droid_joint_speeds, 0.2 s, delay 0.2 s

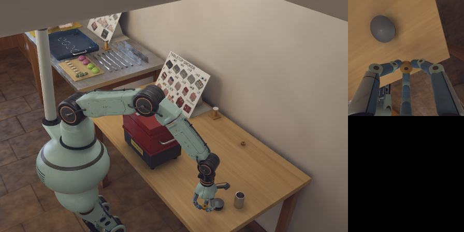R joints 58 61 72 6 43 87, 308 -532 74, 0 0 -100, -87 -50 0, 22, tips 0 -18 147, 17 10 146, -16 10 146. Torso joints 311. Base. Camera -435 -1283 1301, 49 65 -58, 81 -59 2

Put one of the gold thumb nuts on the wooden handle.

[-0.02, -0.53, 0.23, -0.03, 0.33, -0.03, 0.95, 0.000, 0.008, -0.004, -0.013, -0.008, -0.007, 0.018, -0.013, -0.010, 0.000, 0.000, 0.000, 0.00]
